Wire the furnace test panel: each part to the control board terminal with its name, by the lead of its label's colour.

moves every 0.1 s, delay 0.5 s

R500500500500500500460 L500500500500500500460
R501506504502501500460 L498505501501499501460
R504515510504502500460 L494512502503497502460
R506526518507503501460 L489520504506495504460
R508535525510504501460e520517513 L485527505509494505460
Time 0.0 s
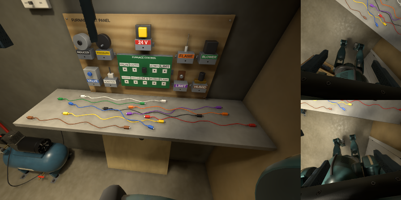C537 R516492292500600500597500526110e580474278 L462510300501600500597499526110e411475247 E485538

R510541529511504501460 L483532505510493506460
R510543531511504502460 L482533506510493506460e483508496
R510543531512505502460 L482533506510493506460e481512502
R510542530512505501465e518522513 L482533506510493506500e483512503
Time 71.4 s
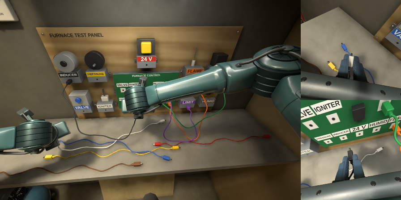C534 R484587356495572569600499507012e558525310 L406597327455571555577500564012e369536260 E500535

hold
hold
hold
hold
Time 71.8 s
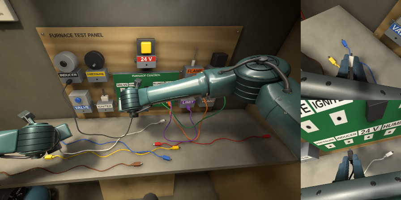C534 R481590361495572569600500507012e555528310 L408597325455571554577500564012e369536261 E500535

R501498506
R502497512501500500500
R501498512
R500500510
R499501509
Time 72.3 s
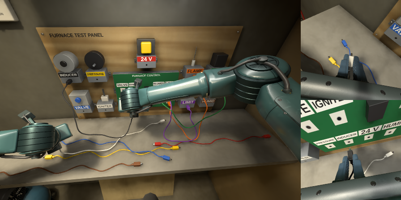C534 R481590361495572569600500507012e555528310 L408597325455571554577500564012e369536261 E500535

R500501511
R500501513
R500501515
R500501513
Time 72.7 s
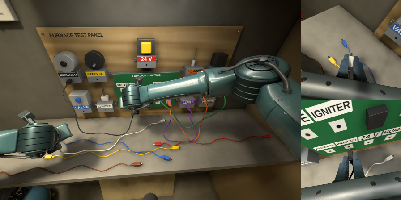C534 R482589366495571570600500507012e555528310 L408597325455571554577500564012e369536261 E500535

R501501513502501501500
hold
L499502502500500500500
hold
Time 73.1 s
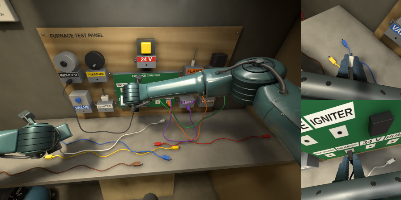C534 R481589369495572569600500508012e554529311 L408597325455571555577500564012e369536262 E500535

hold
R501501509
R501501505
R501501501
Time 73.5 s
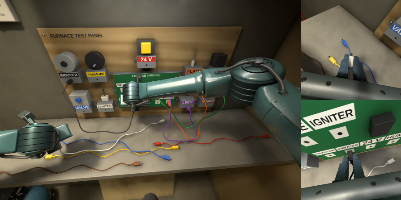C534 R481589369495573569600500508012e554529311 L407597325455570555577499564012e369536262 E500535

R501501498
hold
hold
R501500498499500500510
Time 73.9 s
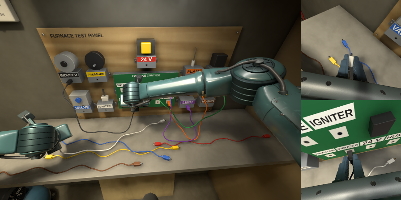C534 R481589368495572569600500508012e554529311 L407597325455571555577500564012e369536261 E500535

R501500498499500500508
hold
hold
R500499499500501500500
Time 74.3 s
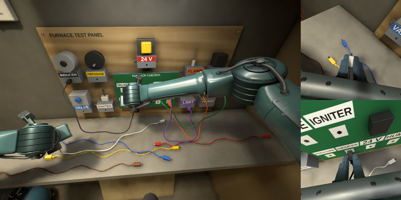C534 R481589368494571571600500507012e555529310 L408597325455571555577500564012e369536261 E500535

R501493494500503500500
R502486488499506501500
R505478486499510502500
R509473487498513503500
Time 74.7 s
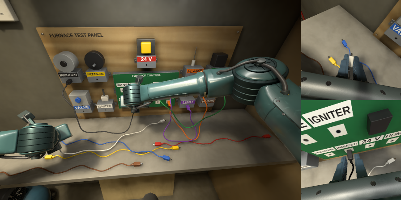C534 R482589367494571570600501508020e555529310 L407597325455571555577500564012e369536261 E500535

R513473488498515504500
R517477489498516504500
R522490491497516504500
R524503493497516504500
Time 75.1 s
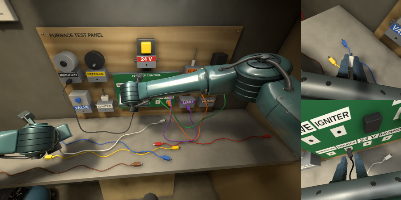C534 R483583363500572570600502498020e555525310 L407597325455571555577500564012e369536261 E500535

R522516495498516504500
R518523496498516504515
R514527498497516504500 L500500500
R511529498497516504500
